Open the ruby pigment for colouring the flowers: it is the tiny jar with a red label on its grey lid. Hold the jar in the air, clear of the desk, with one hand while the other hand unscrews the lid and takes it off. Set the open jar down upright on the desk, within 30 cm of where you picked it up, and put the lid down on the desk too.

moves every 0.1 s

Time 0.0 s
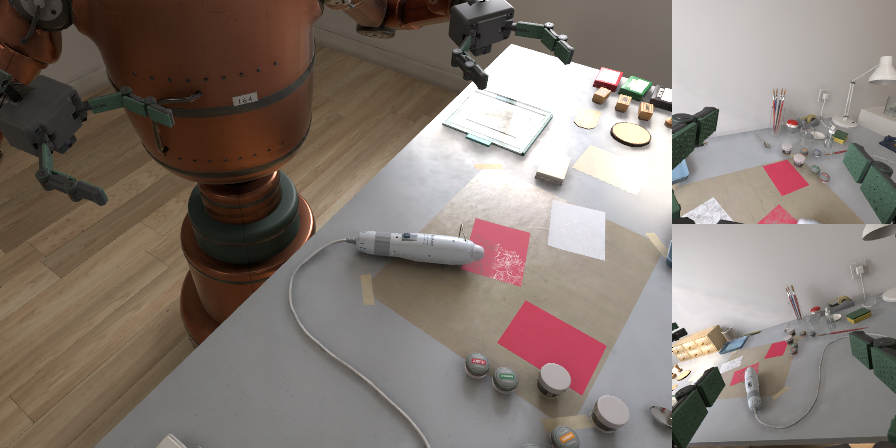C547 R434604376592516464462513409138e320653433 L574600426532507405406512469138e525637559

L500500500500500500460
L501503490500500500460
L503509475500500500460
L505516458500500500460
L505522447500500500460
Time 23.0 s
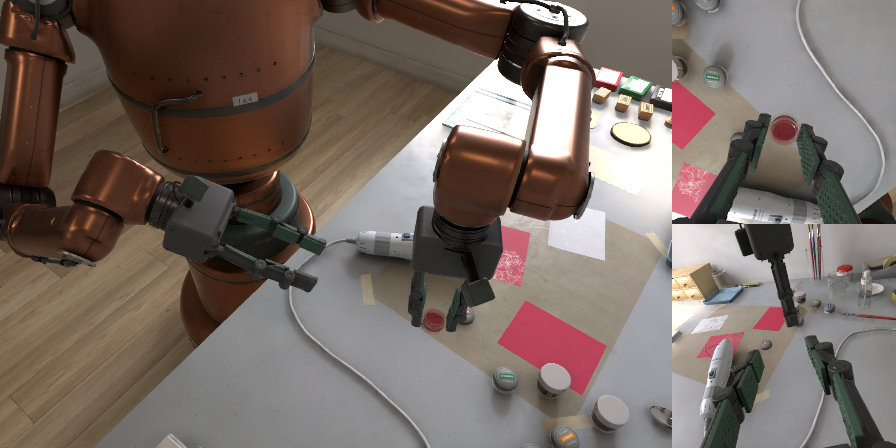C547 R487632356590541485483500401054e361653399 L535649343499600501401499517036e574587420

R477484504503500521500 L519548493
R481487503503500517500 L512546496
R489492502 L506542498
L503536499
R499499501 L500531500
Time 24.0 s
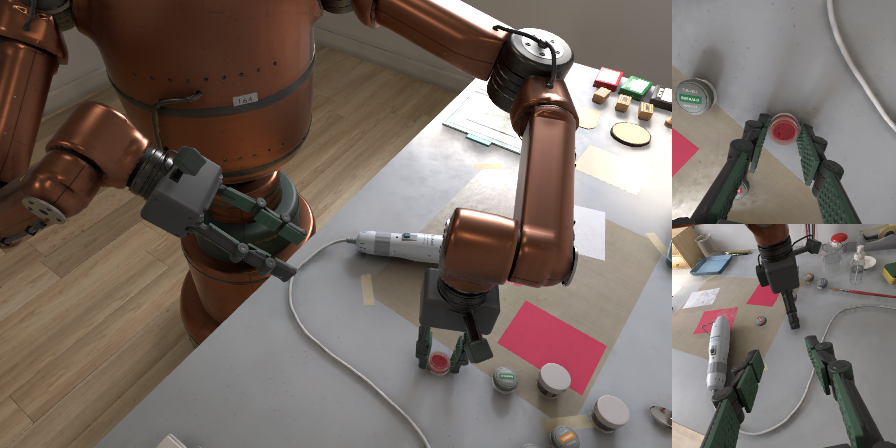C547 R481628357581557486483500401053e359640387 L539674342500600500401500517036e573599421

hold
hold
hold
L500500501500500500518
hold
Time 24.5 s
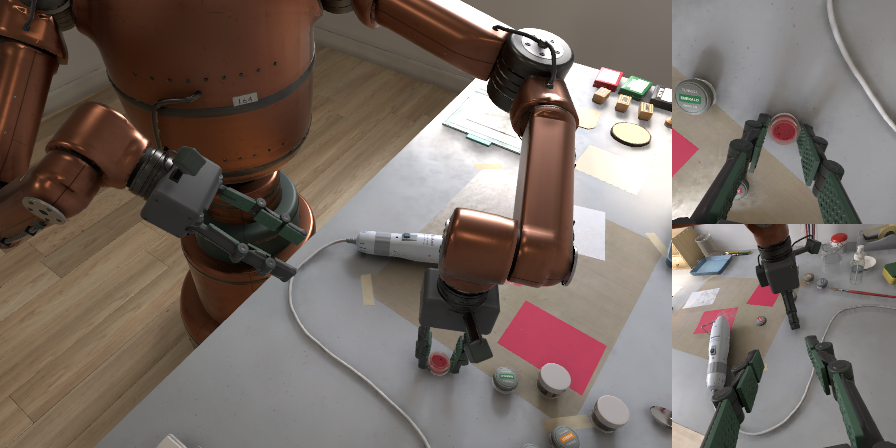C547 R481628357581557486483500401053e359640387 L539674342500600500401500517039e573599421

hold
hold
hold
hold
L500494500
L500480500499500500500
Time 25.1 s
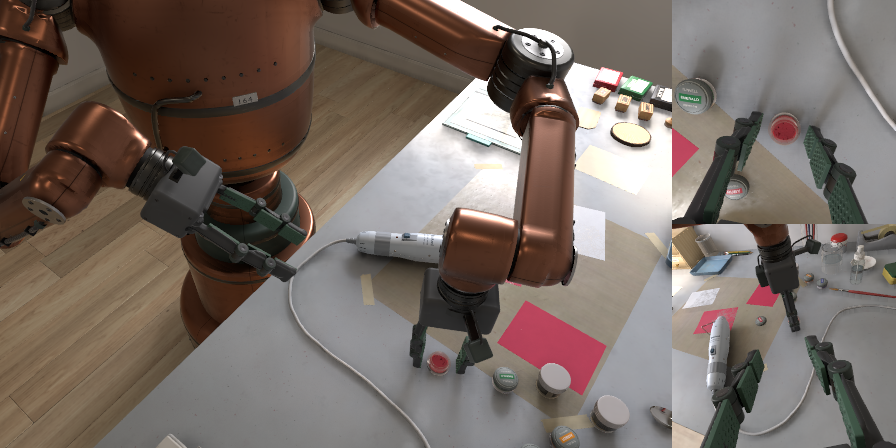C547 R481628357581557486483500401053e359640387 L539674342500600500401500517054e573599422

L499468500495500499500
L499462501488500497500
L499463503482500494500
L499464505479500493500
L498465507478500493500
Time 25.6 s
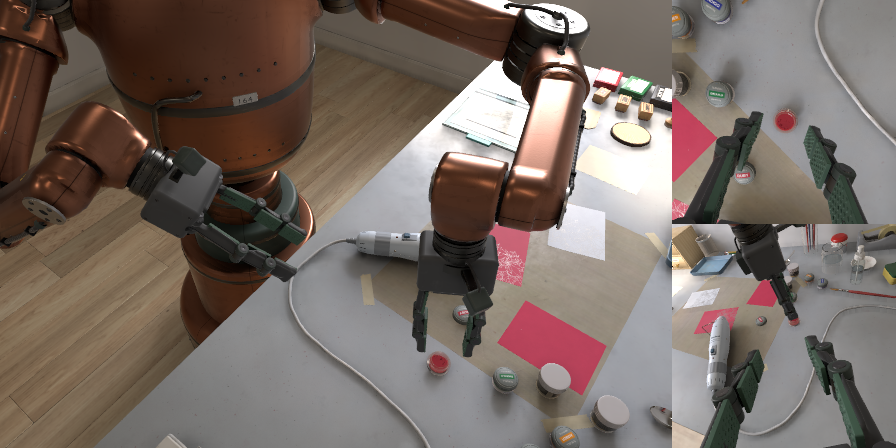C547 R481628357581557486483500401053e359640387 L539660343506598482402509516054e579591429

L497467510477500494500
L496468513477500494500
L496468514477500494500
L495468514477500494500
L495469514478500494500
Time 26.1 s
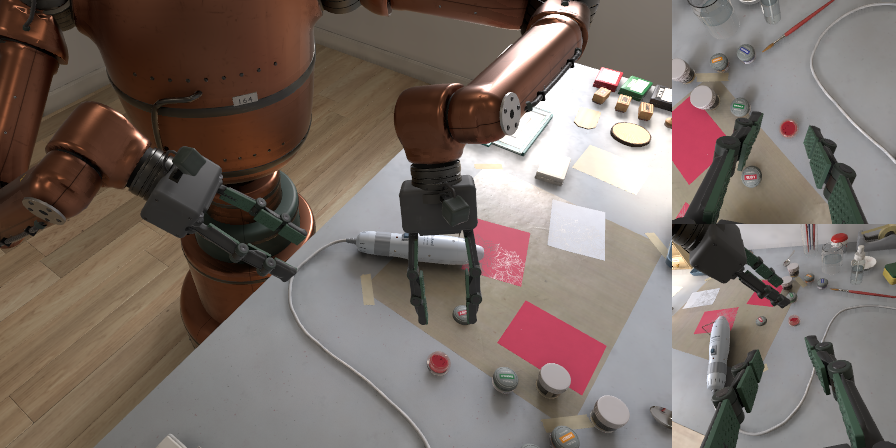C547 R481628357581557486483500401053e359640387 L537646347515585449403523510054e587583444

L496473512481500494500
L497482508488500496500
hold
hold
hold
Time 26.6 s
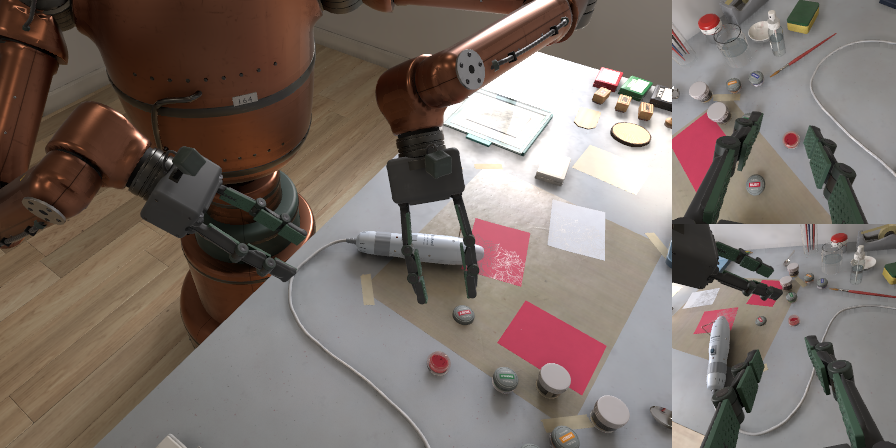C547 R481628357581557486483500401053e359640387 L536639351519574436404529505054e589579450

hold
hold
hold
hold
hold
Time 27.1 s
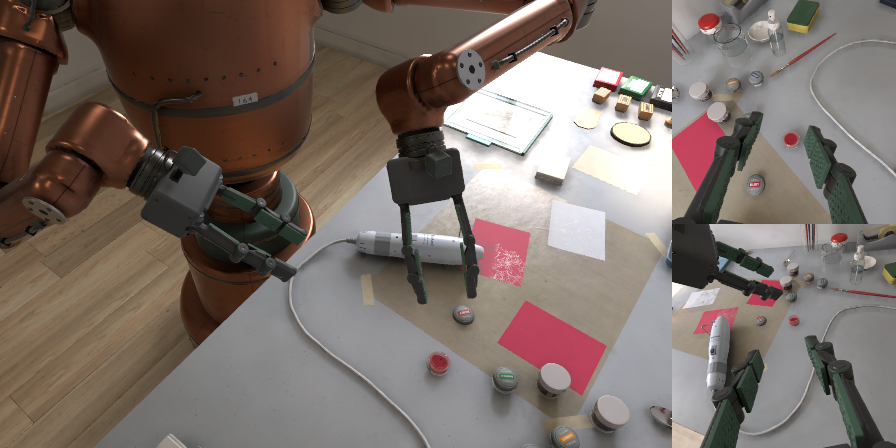C547 R481628357581557486483500401053e359640387 L536639351519574436404529506054e589579450

hold
hold
